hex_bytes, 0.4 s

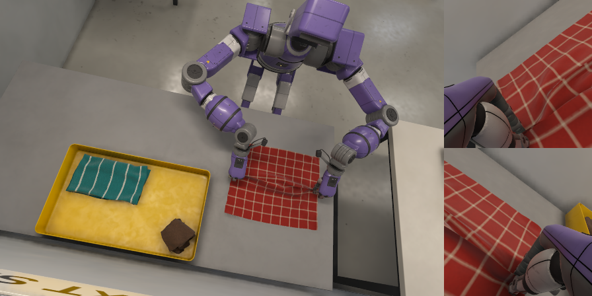R 191 1066 295, 1 100 1, -17 1 -98, 0, tips 14 42 126, 16 55 127, 6 44 69, -10 40 61. L 533 1066 235, 0 100 0, 18 0 98, 0, tips 15 -38 125, 17 -52 126, 7 -44 70, -10 -41 62. Base. Camera 1882, 11 93 36, 99 -12 0

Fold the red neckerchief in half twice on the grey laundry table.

7FF81566C7D87FD7FDFFF8008008008008008008008017C380080E7C97FA7EE669800800800FFF8008008008008008008007FF7D08007F97D5800800800
